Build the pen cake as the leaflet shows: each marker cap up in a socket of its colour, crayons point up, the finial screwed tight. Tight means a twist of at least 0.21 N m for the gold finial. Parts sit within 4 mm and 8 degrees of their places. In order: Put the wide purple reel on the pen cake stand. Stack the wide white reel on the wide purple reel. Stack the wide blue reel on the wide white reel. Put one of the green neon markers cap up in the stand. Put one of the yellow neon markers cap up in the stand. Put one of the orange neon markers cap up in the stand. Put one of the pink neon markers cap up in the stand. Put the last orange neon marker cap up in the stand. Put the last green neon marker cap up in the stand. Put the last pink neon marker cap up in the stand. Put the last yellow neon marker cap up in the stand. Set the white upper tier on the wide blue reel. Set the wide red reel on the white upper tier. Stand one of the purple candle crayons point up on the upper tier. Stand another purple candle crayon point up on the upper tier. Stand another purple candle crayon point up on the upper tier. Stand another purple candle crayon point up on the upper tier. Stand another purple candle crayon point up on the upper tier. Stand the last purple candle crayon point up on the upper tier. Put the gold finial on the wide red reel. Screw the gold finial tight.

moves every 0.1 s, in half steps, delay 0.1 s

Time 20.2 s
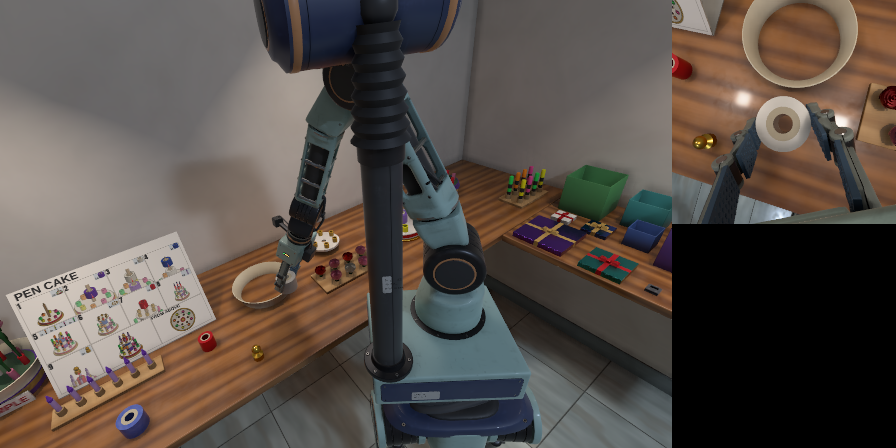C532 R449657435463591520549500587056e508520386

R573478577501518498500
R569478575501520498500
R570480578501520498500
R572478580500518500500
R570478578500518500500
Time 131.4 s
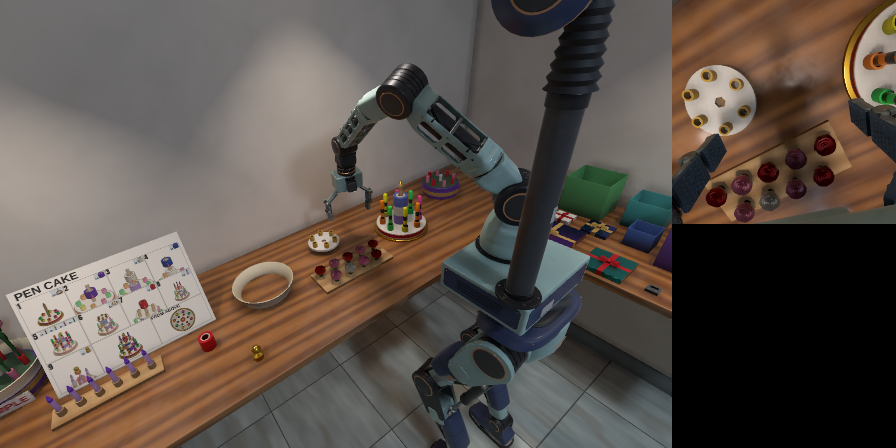C532 R488663517499600508593498536138e527548448

R405542496490492499500e454580528
R415542497492492500500
R437544495494494500500
R465540498
R485522500499498504500
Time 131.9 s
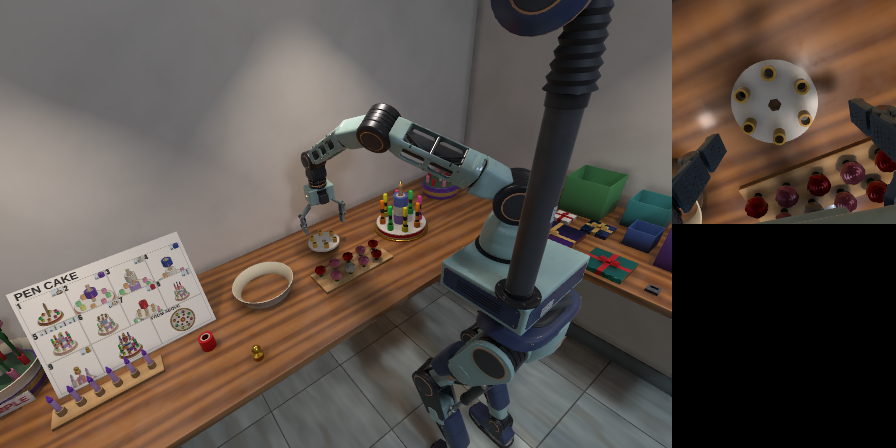C532 R467675515501600500591499542138e517568455

R496506501
hold
hold
R501516504
R500532506502502499500
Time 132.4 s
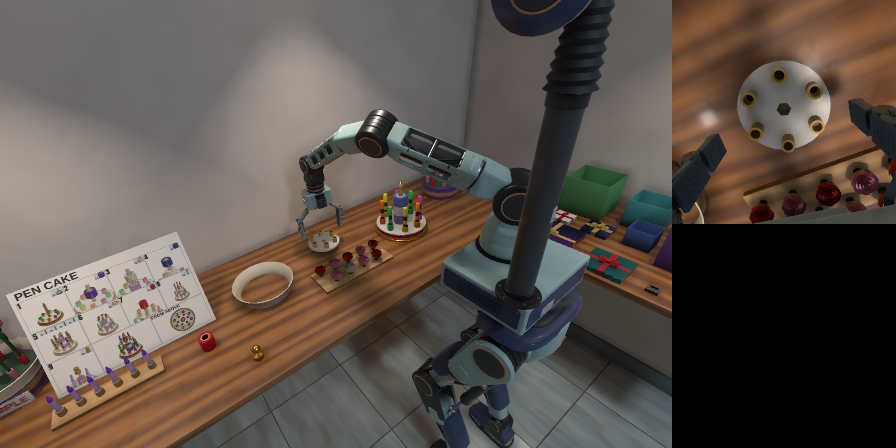C532 R466677515499600500590501543138e517568455

R498544506
R498546501
R502544501
R500534500
R498516499
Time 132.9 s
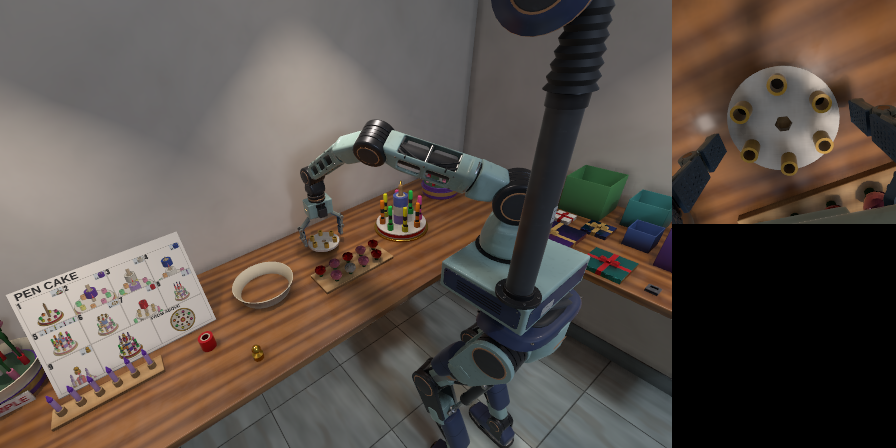C532 R466689516500600501591499542138e515575457

hold
R500500500
R500500500500500500472
hold
hold
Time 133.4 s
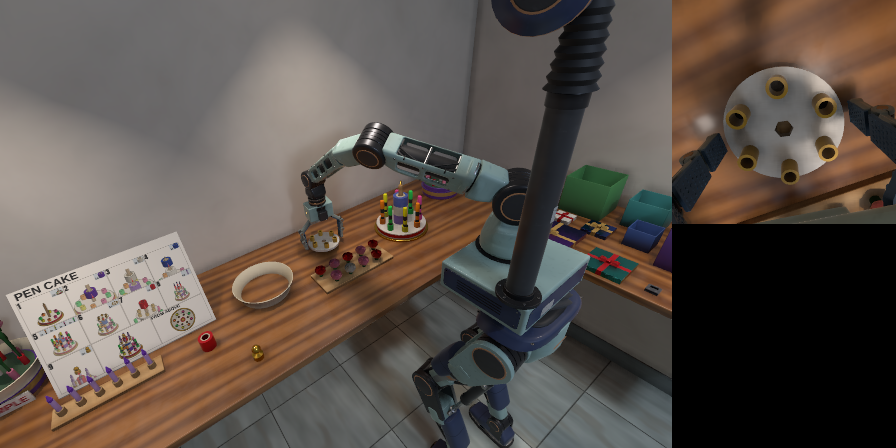C532 R465690516500600501591499542127e515576457

hold
hold
hold
hold
hold
R502476501
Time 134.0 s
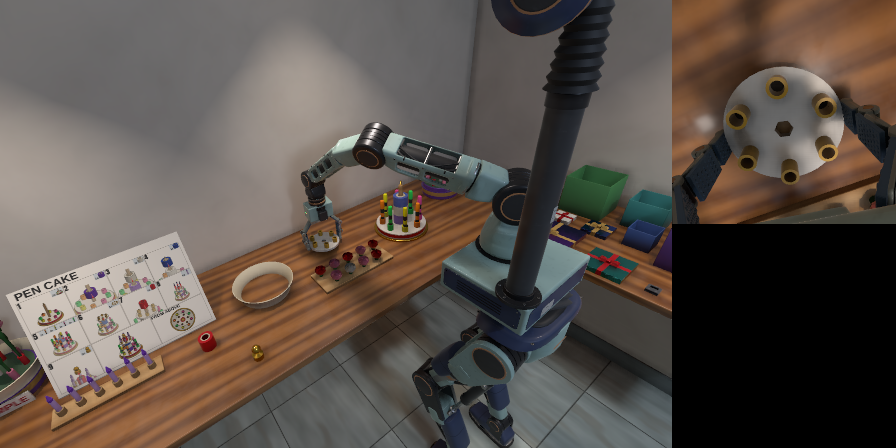C532 R465690516500600501591499542121e515576457

R504450501
R517424505499502502500
R535414509498506499500e521440486
R552414514498508499500
R564422517499508498500
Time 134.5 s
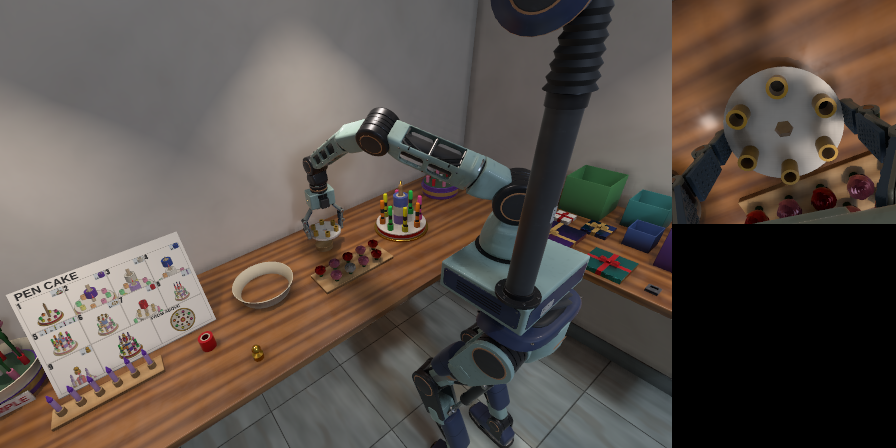C532 R471673517499600501592501540121e520561454

R575430523501510498500
R580438525499512498500
R587446524498512499500
R589450525498512499500
R589452525501512498500
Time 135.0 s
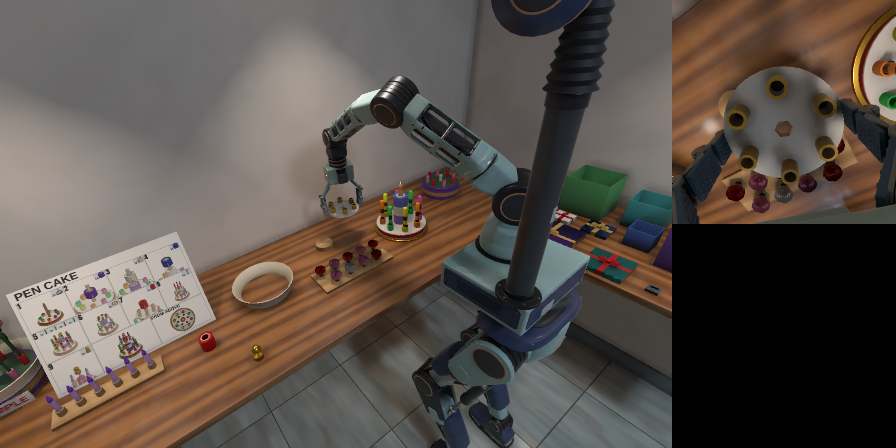C532 R492655524499600500595501530121e532545454

R590452527501512498500
R589452525499512498500e535468500
R590452526499514498500e535472500
R589452525500512500500e537472503
R589454525500512500500e538472505
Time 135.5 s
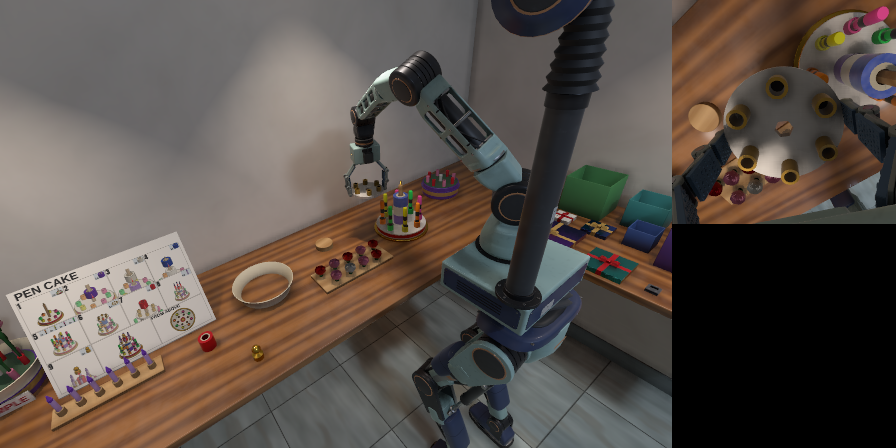C532 R516642531500600501598500519121e543535454

R590456526499512498500
R589462525499512498500
R588482527501512498500
R583508523500512500500
R550530513500508500500
